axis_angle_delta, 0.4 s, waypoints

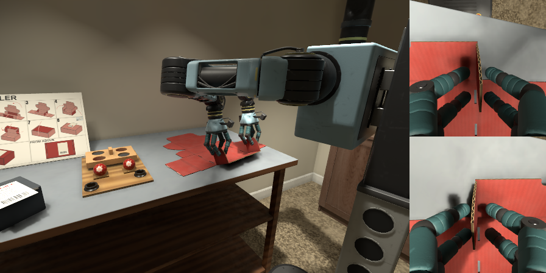R 409 -103 67, -21 -1 -98, 1 100 -1, 18, tips 19 -17 131, 19 17 131, -19 17 131, -19 -16 130. L 412 106 66, -21 2 -98, 2 100 1, 18, tips 18 17 131, 19 -17 131, -19 -17 131, -19 16 130. Base. Camera -147 684 385, 71 -64 -30, -66 -75 2

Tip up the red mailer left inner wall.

right position: 2.0 -3.3 4.6; rotation: 0.85 -0.51 -0.13 10.8; gripper: 1.9; thumb: 0.0 -0.1 0.0; index: 0.0 0.0 0.1; middle: 0.0 0.0 0.1; ring: 0.0 -0.1 0.1
left position: 1.7 3.4 4.6; rotation: -0.85 -0.51 0.17 11.2; gripper: 1.9; thumb: 0.0 0.1 0.0; index: 0.0 0.0 0.1; middle: 0.0 0.0 0.0; ring: 0.0 0.1 0.1
base: 0.0 0.0 0.0
